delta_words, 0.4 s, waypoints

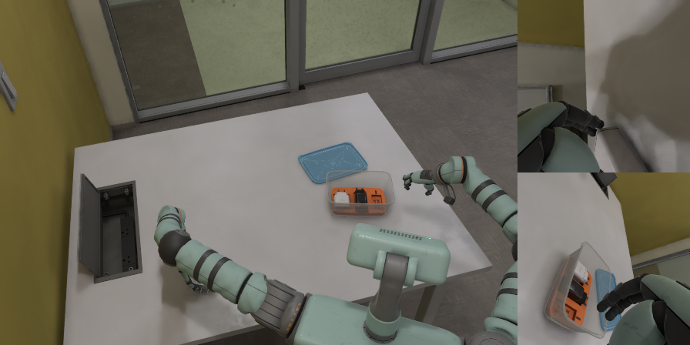R 445 1109 1042, 12 95 29, -87 -4 49, 48, tips 13 9 105, 18 69 106, 3 70 105. L -259 1287 871, 61 79 -12, 19 0 98, 81, tips 13 10 103, 18 -89 104, 3 -90 106. Base. Camera 1316, -4 69 72, 100 5 0

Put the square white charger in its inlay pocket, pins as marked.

R right 0 close 1t500500500i500500500m500500500 L right 2 down 7 tipaway 0 close 3t500492501i500503501m501504500 B500500500
